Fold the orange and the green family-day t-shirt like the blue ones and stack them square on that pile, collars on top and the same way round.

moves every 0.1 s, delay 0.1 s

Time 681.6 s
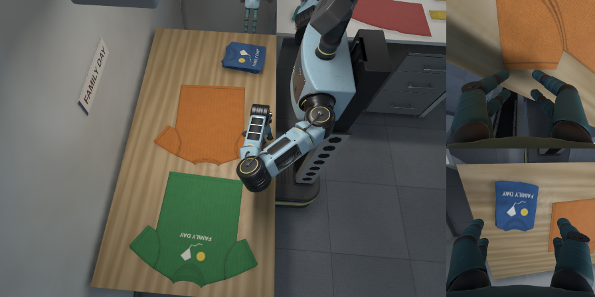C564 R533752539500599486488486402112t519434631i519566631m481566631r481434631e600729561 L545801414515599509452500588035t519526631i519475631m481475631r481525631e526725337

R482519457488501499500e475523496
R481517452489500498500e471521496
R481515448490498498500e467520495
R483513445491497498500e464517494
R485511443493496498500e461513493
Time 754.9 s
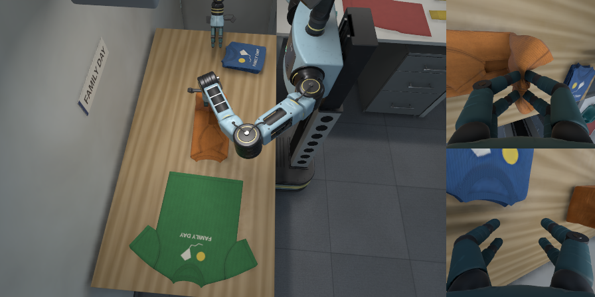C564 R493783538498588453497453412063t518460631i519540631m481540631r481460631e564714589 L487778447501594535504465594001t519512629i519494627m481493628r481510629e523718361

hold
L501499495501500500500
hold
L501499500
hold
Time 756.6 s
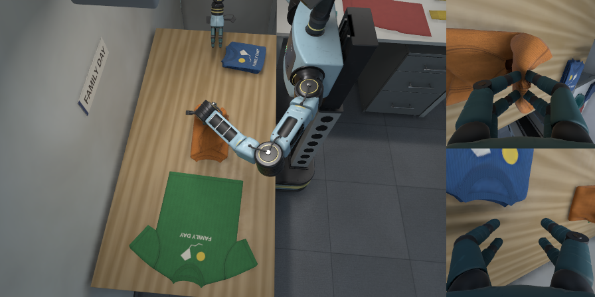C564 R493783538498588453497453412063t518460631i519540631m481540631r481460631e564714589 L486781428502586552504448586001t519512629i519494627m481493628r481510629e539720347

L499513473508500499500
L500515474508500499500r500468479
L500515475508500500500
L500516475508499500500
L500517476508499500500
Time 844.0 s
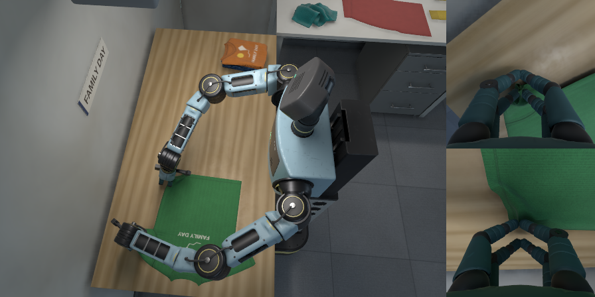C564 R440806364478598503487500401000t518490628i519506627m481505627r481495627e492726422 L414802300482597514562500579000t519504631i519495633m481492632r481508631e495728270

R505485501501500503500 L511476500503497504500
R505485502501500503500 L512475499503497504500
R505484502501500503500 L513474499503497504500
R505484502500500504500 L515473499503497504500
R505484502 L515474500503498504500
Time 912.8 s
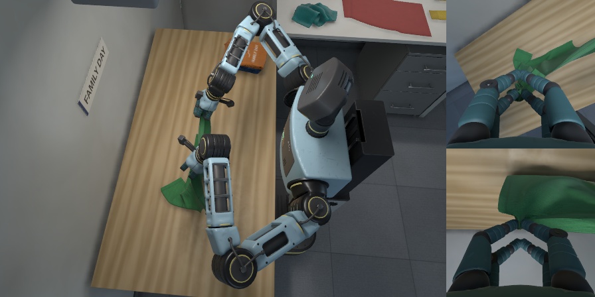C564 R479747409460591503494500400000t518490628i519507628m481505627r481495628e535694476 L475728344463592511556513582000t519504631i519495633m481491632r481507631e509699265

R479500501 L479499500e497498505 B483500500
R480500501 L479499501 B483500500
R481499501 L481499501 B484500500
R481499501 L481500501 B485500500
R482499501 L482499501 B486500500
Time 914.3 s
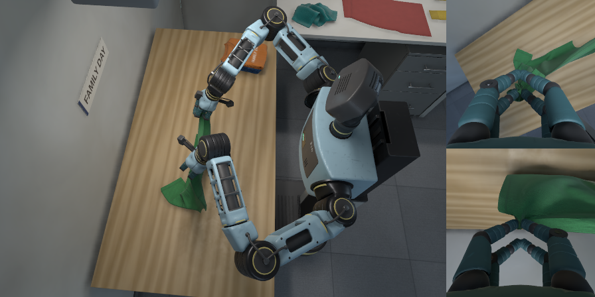C564 R478747409459591503494500400000t518490628i519507628m481505627r481495628e545694470 L474728344462592511556513582000t519504631i519495633m481491632r481507631e522699269

hold
hold
hold
hold
hold
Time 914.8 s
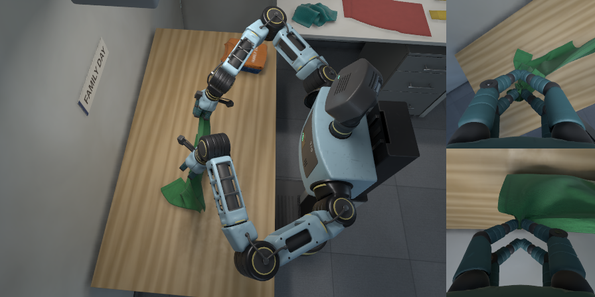C564 R478747409459591503494500400000t518490628i519507628m481505627r481495628e545694470 L474728344462592511556513582000t519504631i519495633m481491632r481507631e522699269

hold
hold
hold
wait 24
R508502499500500499500 L508502499500500499500
R515505499500500498500 L515505498500500498500
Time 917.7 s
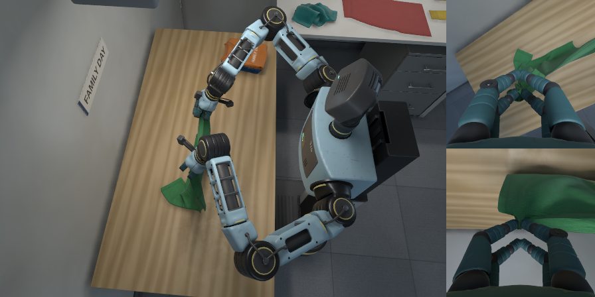C564 R478747409459591503494500400000t518490628i519507628m481505627r481495628e545694470 L474728344462592511556513582000t519504631i519495633m481491632r481507631e522699269

R522508498500500497500 L521508497500500497500
R524509498500500497500 L524510497500500497500
R525511498500500497500 L525511497500500497500
R525512498500500497500 L525512497500500497500
R525513498499500497500 L524512497500500497500
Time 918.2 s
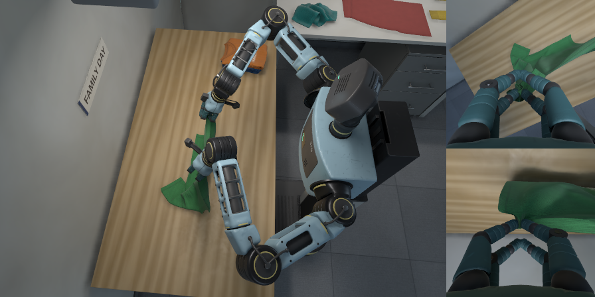C564 R485750409462593503494500400000t518490628i519507628m481505627r481495628e546695472 L481731343465593512557511582000t519504631i519495633m481491632r481507631e524700267

R525513498499500496500 L525513497500500496500
R525514498500500496500 L525514498499500495500
R526515498500500495500 L526516498499500495500
R526517498500500495500e503503503 L526517498499500494500
R526519498500500494500 L526518498500500494500
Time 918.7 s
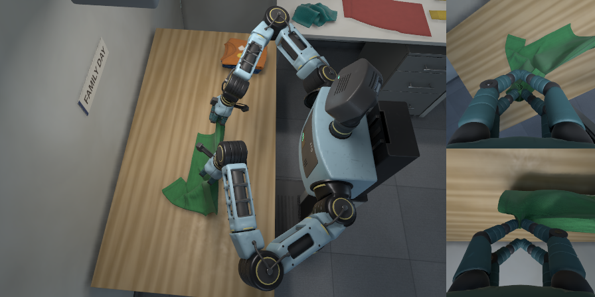C564 R494756408466594502494500400000t518490628i519507628m481505627r481495628e548697474 L491737342470595511557509582000t519504631i519495633m481491632r481507631e525702264

R526520498500500494500 L526520498500500494500
R526521498499500494500 L527521498500500494500
R526521498499500494500 L526521498499500494500
R526521498499500494500 L526521498499500494500
R525521498500500494500 L525521498499500494500
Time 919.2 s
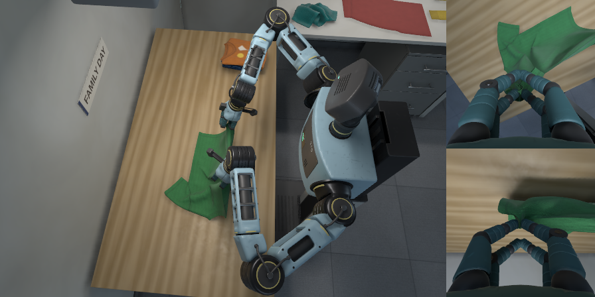C564 R504764407474596502494500400000t518490628i519507628m481505627r481495628e550700476 L501745342477597511558505582000t519504631i519495633m481491632r481507631e526705262

R525521499500500494500 L524521498500500494500
R524521499500500494500 L524521498500500494500
R524522499500500494500 L523521498500500494500
R523522498500500494500 L523521498500500495500
R522522498500500494500e497506500 L522522498500500495500
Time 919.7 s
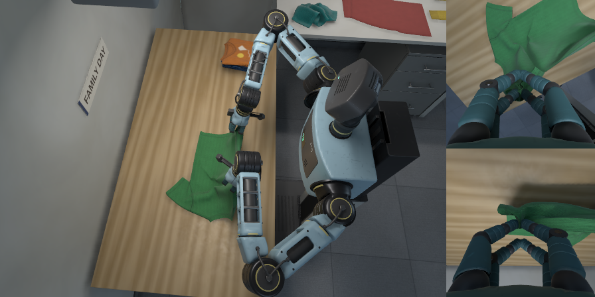C564 R514772407481598501494500400000t518490628i519507628m481505627r481495628e550703476 L510754341485598510558501582000t519504631i519495633m481491632r481507631e527709260

R522522498499500495500e498506499 L522522498499500494500
R521521498499500495500 L521521498499500494500
R515515499 L516515499
hold
R504503500500500499500
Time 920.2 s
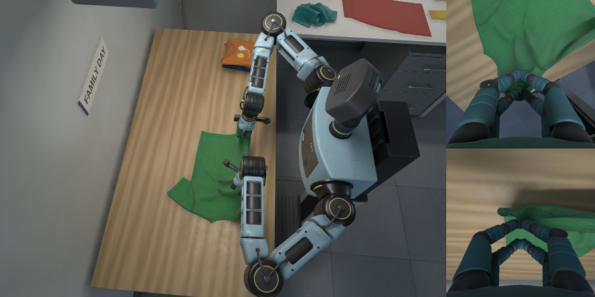C564 R522781406488599501493500400000t518490628i519507628m481505627r481495628e549706476 L518762340492599509558497582000t519504631i519495633m481491632r481508631e527713259

hold
hold
hold
L501500500
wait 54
R507505499500501499500 L506505499500501499500
R513510499500502498500 L511511499500503498500e501502498
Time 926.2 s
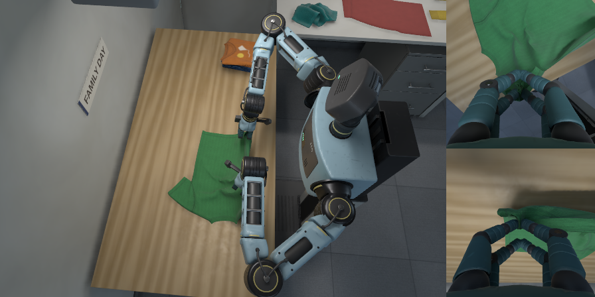C564 R523782406489599501493500400000t518490628i519507628m481505627r481495628e549706476 L519763340492599509558497582000t519504631i519495633m481491632r481507631e527713259

R518514498500503497500 L514515499500504497500
R519516498500504496500 L515517499500504496500
R518517498500504496500 L515517499500504496500
R517517498499504496500 L514518498500504496500
R516518499499503496500 L513519498500503496500
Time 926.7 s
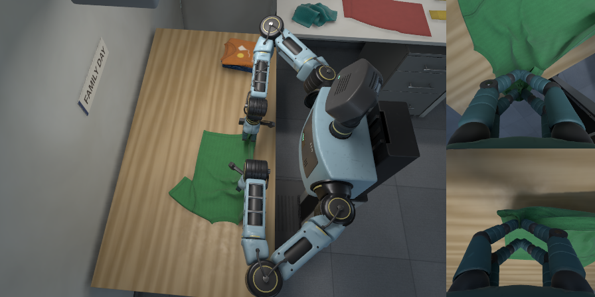C564 R528787406493600501489500401000t518490628i519507628m481505627r481495628e548709476 L524768340497599509561495579000t519504631i519495633m481491632r481507631e528715259

R516519499499503497500 L512520498500502497500
R516521498500502497500 L512522498499501497500
R515523498 L512524498
R513523498500500498500 L511523499500501498500
R512520498 L510521499
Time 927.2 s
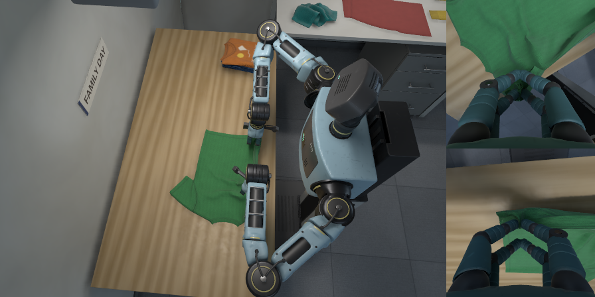C564 R535795405498600501486500401000t518490628i519507628m481505627r481495628e547713475 L528777339501600509563492577000t519504631i519495633m481491632r481508631e528719258

R509515499e496505497 L507516499500500499500
R506510499 L505511499
hold
R502502500
hold
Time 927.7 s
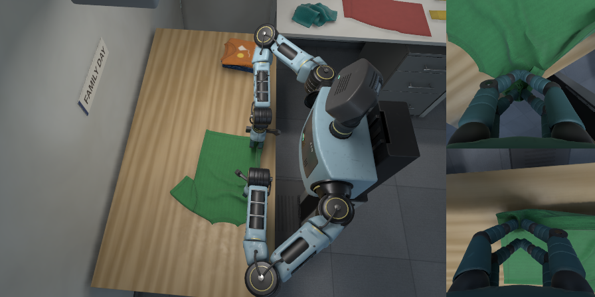C564 R538801405499600500486500401000t518490628i519507628m481505627r481495628e545716474 L531783339503600509563492577000t519504631i519495633m481491632r481507631e529722258

hold
hold
hold
L500500500
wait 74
R499498500500501502500 L497500500500501502500
R496497501500501503500 L492500501501501503500
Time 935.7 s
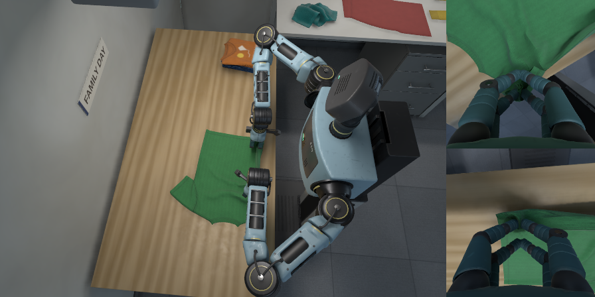C564 R538801405499600500486500401000t518490628i519507628m481505627r481495628e545716474 L531783339503600509563492577000t519504631i519495633m481491632r481507631e529722258

R494497501501501505500 L488500502501502505500
R494497502501501505500 L487500502501502505500
R494497501501501505500 L487500502501502505500
R494498502501502505500 L486500502501501506500
R494499501501502505500 L486501503501501506500
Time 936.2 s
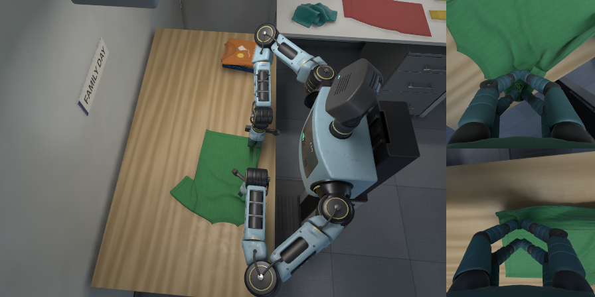C564 R535800405493600501484500401000t518490628i519507628m481505627r481495628e546716474 L526784340497599510565494576000t519504631i519495633m481491632r481507631e529722259

R494500501501501506500 L485501503501501506500
R494500501501500506500 L485503503501500506500
R494501502501500506500 L484505503501500506500
R494501502501500506500 L484507503501500506500
R494502502501500506500 L483507503501500506500
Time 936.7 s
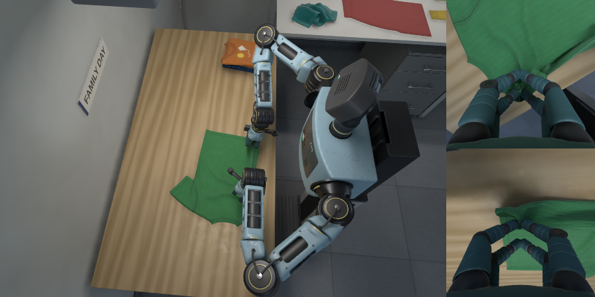C564 R532800406485599503483500401000t518490628i519507628m481505627r481495628e545716474 L519785341489599511566499575000t519504631i519495633m481491632r481507631e528723259

R495502501501500506500 L483508503501500506500
R495503501501500505500 L483509503501500505500
R495503501501500504500 L484511503501500504500
R495503502501500504500 L484512503501500504500
R495503502 L483514503
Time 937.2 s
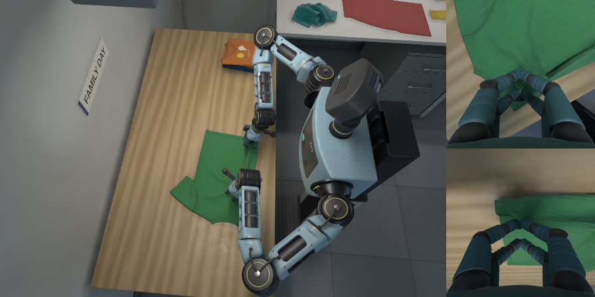C564 R529802406479598504483500401000t518490628i519507628m481505627r481495628e545717474 L512789343483598512566502575000t519504631i519495633m481491632r481507631e527724260

R495504501500500503500 L483514504500500503500
R495504501500500503500e503507502 L483515504500500503500
R496504501e504509502 L484515503500500503500
R496504501e504509502 L485516503
R496504501 L486516502
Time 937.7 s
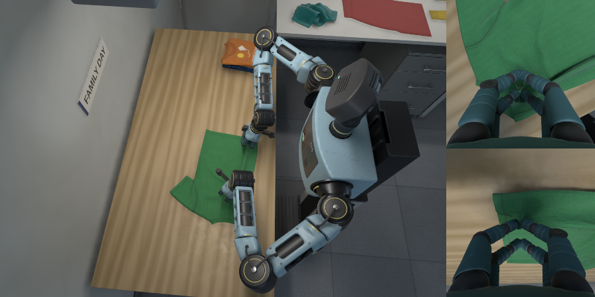C564 R527803407475597504483500401000t518490628i519507628m481505627r481495628e546719474 L505795344479597512566504575000t519504631i519495633m481491632r481507631e526726263

R496504501500500500500 L486516503500500500500
R496505501 L487516503
R497505500500500499500 L487516503500500499500
R497505500 L488516502
R498504500 L491512501
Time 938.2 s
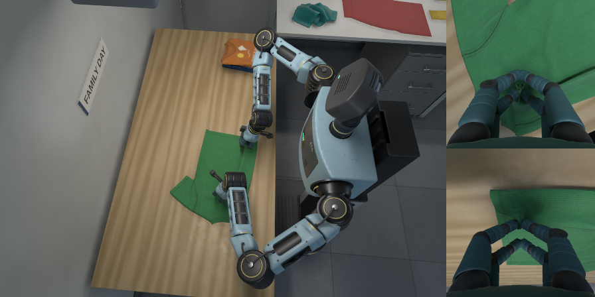C564 R525805407476597504483500401000t518490628i519507628m481505627r481495628e546720474 L499801346480597512566504575000t519504631i519495633m481491632r481507631e525729266

hold
L499502500
hold
hold
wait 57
R500502501499500498500 L500504500500500498500
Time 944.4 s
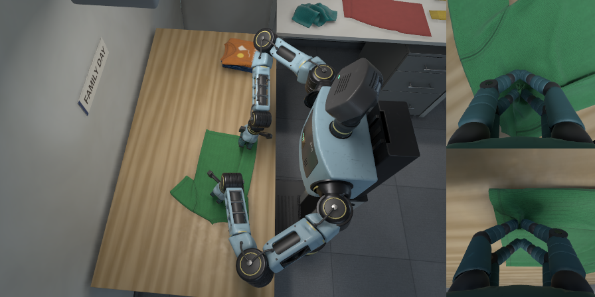C564 R525806408476597504483500401000t518490628i519507628m481505627r481495628e546721474 L497804346480597512566504575000t519504631i519495633m481491632r481507631e525730267

R500504501499500496500t500518491i500473482m500475484r500525483 L499507500500500496500t500475483m500539471r500464473
R499506502499500495500t500513495i500480489m500482490r500518490 L498509500499500495500t500482489i500530479m500531480r500472482
R500507503499500494500t500511496i500483491m500485492r500515492 L497509501499500494500t500495496i500512492m500514493r500488494
R501505505t500506497i500489494m500491495r500509495 L499507501t500513500i500489498m500493499r500509500
R502504506t500497501i500501500m500504501r500497501 L499505500t500506500i500495499m500498499r500503500
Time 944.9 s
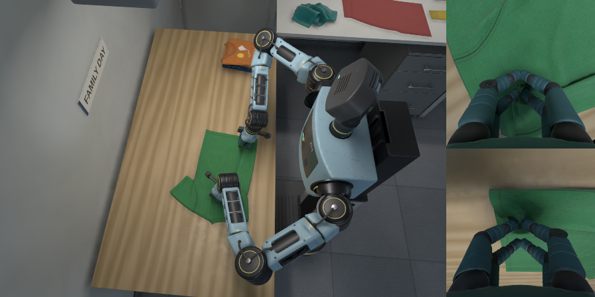C564 R524808408481598503483500401000t518491629i519507629m481505628r481495628e546721474 L497807346486598511566501575000t519505631i519494632m481491632r481508631e524731268

R502501506t500487502i500515502m500517503r500483503 Lt500516501i500484500m500486499r500516500
R502500505t501490503i500513503m500513503r500487503 Lt500505500i500493500m500494499r500507500
R501499504t501484502i500520502m500518502r500482502 Lt500514500i500485500m500486500r500515500
R501498503t500491501i500512501 L501498499t500504500i500495500m500496500r500504500
R501494501500500499500t500494500i500507500 L502492498499498499500t500508500i500492500m500493500r500507500e498493499
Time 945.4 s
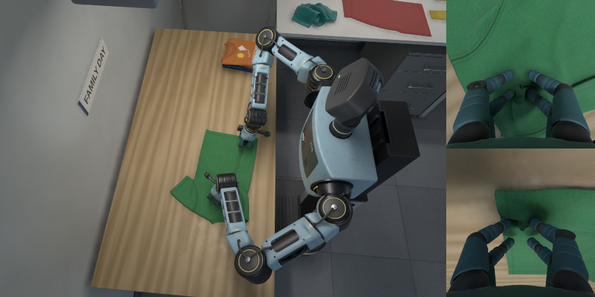C564 R525809410483598503483500401030t519476632i519523631m481521631r481479631e548720476 L496808346487598511566500575026t519521631i519479631m481479631r481522631e524732269

R501489499500500498500 L502486495499496498500t500503500i500496500r500503500
R500485498500500496500 L503482493498494497500
R500484497499500496500 L503482490497493497500i500499500m500499500
R499486495499500496500 L504484489497493497500
R499488494499500496500 L504487488497493497500t500499500i500502500r500499500
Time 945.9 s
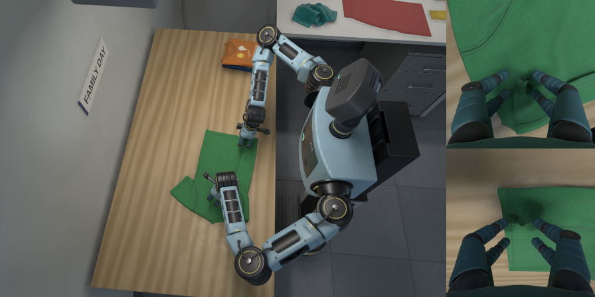C564 R525804410486599502483500401037t519473631i519527631m481527631r481473631e549718476 L497802344489599508561500579035t519526631i519474631m481474631r481526631e523729268

R496490492500500496500 L506490486498491497500t500495499i500508498m500507499r500493499
R493491490500500496500 L507492484498489497500t500497500i500503500m500503500r500496500
R489493487 L510494480498487497500t500493498i500511497m500511497r500489497
R486494484499500497500e482496485 L512495479498487497500t500498500i500501500m500502500r500499500
R484495482499500497500e480495483 L514496478498487497500t500495499i500508498m500508498r500492498
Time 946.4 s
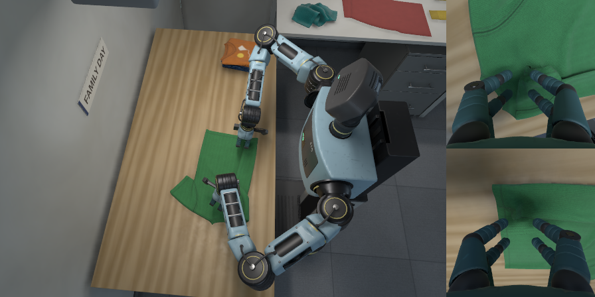C564 R522801407492600502483500401037t519473631i519527631m481527631r481473631e545717474 L500799338492600504549500587023t519521630i519481630m481481630r481519630e525727264

R484496481499500497500 L515497479498487497500t500499501i500498501m500499501r500501501
R485498482499500497500 L515499480499487497500t500496499i500507499m500506499r500493499
R487500483499500497500 L514502482499487497500t500499501i500498502m500499502r500501502
R488504483499500497500 L514505483499487497500t500496499i500507499m500506499r500493499
R489506483499500497500 L514507485499487496500t500499501i500499501m500499501r500501501
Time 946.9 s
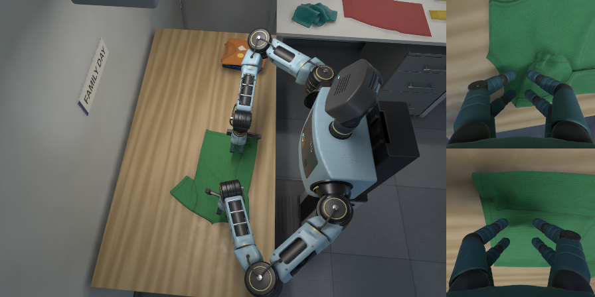C564 R516800400496600501483500401037t519473631i519527631m481527631r481473631e538716468 L505798330496600502533500594016t519517630i519485630m481484630r481515630e530726258

R489508483 L514509486499487496500t500496499i500508498m500507498r500493498
R491509484500500498500 L514511487499488497500t500501501i500497501m500498501r500503501
R494507488 L510508491499491498500
R497504493500500499500 L506505495
hold
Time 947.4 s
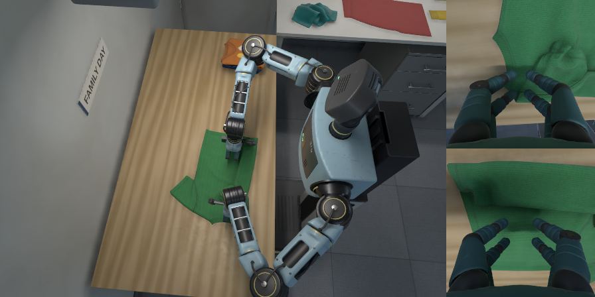C564 R512803393500600501483501401037t519473631i519527631m481527631r481473631e533718461 L510802324499600500518500598014t519516631i519485631m481485630r481515631e534727254

hold
hold
R501502501 L501502500
R501504501 L501505500
R501507501 L501508500
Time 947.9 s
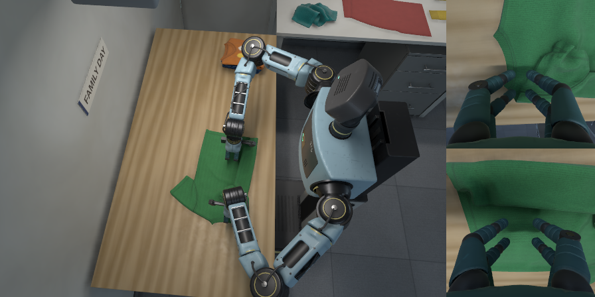C564 R512804393500600500483500401037t519473631i519527631m481527631r481473631e532718460 L510803324500600500517500599016t519516631i519484631m481484631r481516631e534728254

R501509500 L501510501
R501510500 L501511501
R501511500 L501512500
R501511500 L501512500
R501511500 L501512500
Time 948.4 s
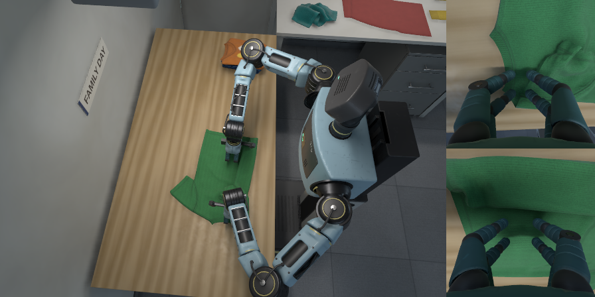C564 R512808393500600501483501401037t519473631i519527631m481527631r481473631e532720460 L510807324500600500517500599016t519516631i519484631m481484631r481516631e534729255

R501509500 L501510500
R501508501 L501509500
hold
hold
L501501499
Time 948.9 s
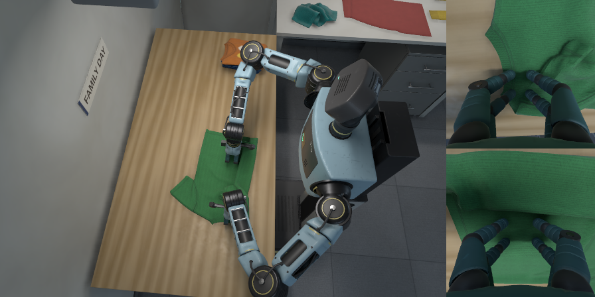C564 R512811393500600500483500401038t519473631i519527631m481527631r481473631e532722459 L510811324500600500517500599016t519516631i519484631m481484631r481516631e533731256

R501500500 L501501498
L500500496
L500500495
L500500494
L501500493
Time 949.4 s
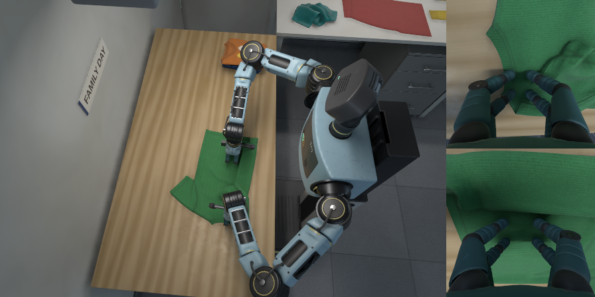C564 R512811393500600500483500401038t519473631i519527631m481527631r481473631e532722459 L510811323500600500517500599016t519516631i519484631m481484631r481516631e534731255

Rt500499499 L501500493
L501500493
L501500495
Ri500501500 L500500496
Rt500500501 L500500497
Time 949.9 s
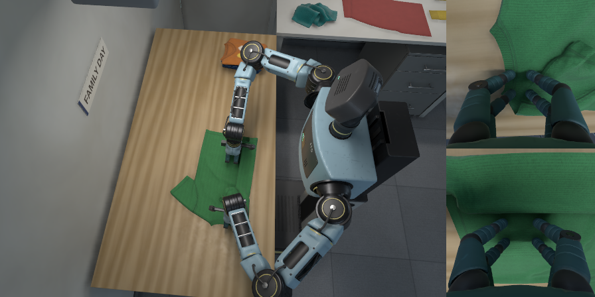C564 R512811393500600500483500401038t519472630i519527631m481527631r481473631e532722459 L510811321500600500517500599016t519516631i519484631m481484631r481517631e536730253

hold
hold
hold
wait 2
R501495500 L501491500r500499500
R501489500 L501483500e499490498
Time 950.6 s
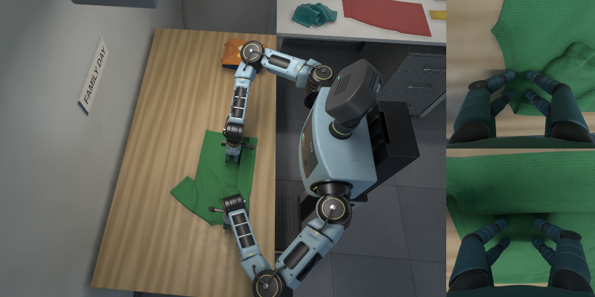C564 R512811393500600500483500401039t519473631i519527631m481527631r481473631e532722459 L510811320500600500517500599016t519516631i519484631m481484631r481517631e536730253

R501485500 L501479500500501500500
R501483500 L499480501500502501500t500501500i500499500m500498500r500501500
R500486501500500501500i500499500 L496484504500504501500
R498488502 L491487506500505502500t500502500i500498500m500498500r500502500
R494491505500500502500 L485489510501506502500
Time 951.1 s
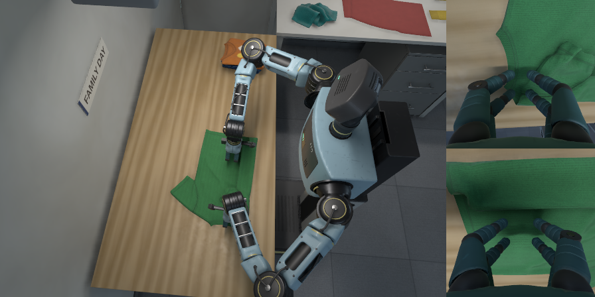C564 R512806393499600500483500401039t519472631i519527631m481527631r481473631e532720460 L509804320499600500519500598018t519517631i519483631m481483631r481517631e536727252

R490492507500500502500 L478490514501507502500t500502500i500498500m500498500r500502500
R486493510500500503500e503493505 L471490518501507502500
R482493513e503491505 L465491522501507503500t500502500i500498500m500498500r500502500
R478494516501500503500 L460492525501508503500t500501500r500502500
R476494518501500503500 L456493528501508503500t500502500i500498500m500498500r500502500
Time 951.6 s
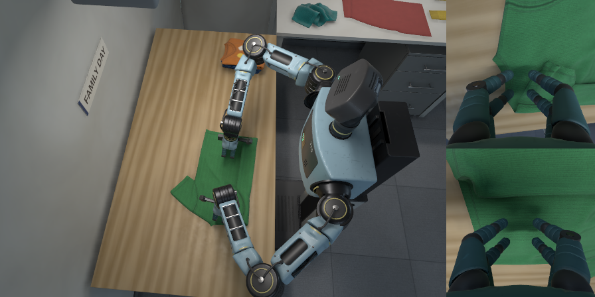C564 R507803397497600500483500401038t519472631i519527631m481527631r481473631e533718462 L498800327497600501528500596023t519520631i519481631m481481631r481519631e531726257

R474495519501500503500 L454494529501508503500i500498500r500502500
R473496520500500503500 L454495530501508503500t500502500i500498500m500498500r500502500
R474497520500500503500 L456497529501508504500i500498500
R476498519500500503500 L458498527501509504500i500498500m500498500r500502500
R478499518501500504500 L461499525501509504500t500501500
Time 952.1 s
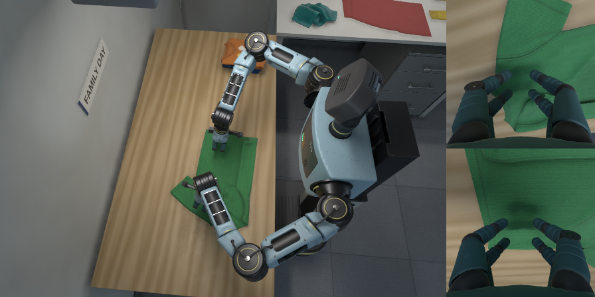C564 R496801404493600501483500401038t519472631i519527631m481527631r481473631e535716464 L480798338494600503539500592027t519522631i519478631m481478631r481522631e522726270

R480500517501500504500 L464501523502510504500t500501500i500498500m500498500r500502500
R481501517501500504500 L466503522502510504500t500501500i500499500m500499500
R482502516501500503500 L468504521502510504500t500502500i500499500m500499500
R483503516501500503500 L469506520502510503500t500501500i500499500m500499500r500501500
R484503515501500503500 L471507519502510503500t500501500r500501500
